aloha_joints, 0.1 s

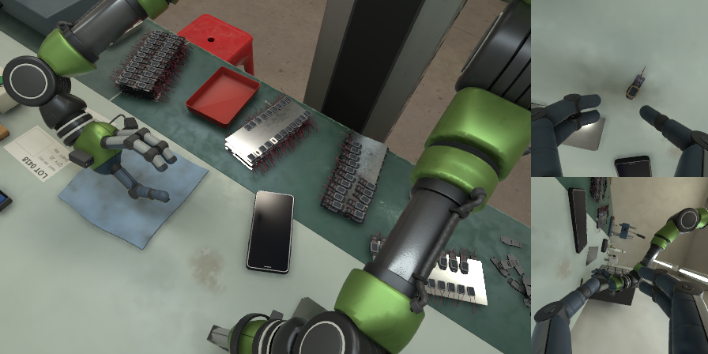R joints 18 10 56 51 -84 -139, 452 -121 132, -14 99 0, -30 -4 95, 54, tips 0 -37 146, 12 34 147, -12 34 147. L joints 0 18 54 43 -68 88, 561 147 28, 0 0 -100, 21 -98 0, 49, tips 0 34 134, 12 -31 132, -12 -32 133. Torso joints 748. Camera 637 151 621, -49 -25 -84, -56 82 9
[-0.009, 0.308, 0.951, 0.743, -1.191, 1.531, 0.39, 0.000, 0.034, 0.134, 0.012, -0.031, 0.132, -0.012, -0.032, 0.133, 0.316, 0.175, 0.971, 0.891, -1.460, -2.425, 0.43, 0.000, -0.037, 0.146, 0.012, 0.034, 0.147, -0.012, 0.034, 0.147, 0.748]

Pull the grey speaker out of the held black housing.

[-0.009, 0.307, 0.951, 0.743, -1.190, 1.530, 0.24, 0.000, 0.024, 0.129, 0.012, -0.023, 0.130, -0.012, -0.022, 0.131, 0.316, 0.174, 0.973, 0.890, -1.460, -2.425, 0.25, 0.000, -0.025, 0.146, 0.012, 0.021, 0.147, -0.012, 0.022, 0.147, 0.748]
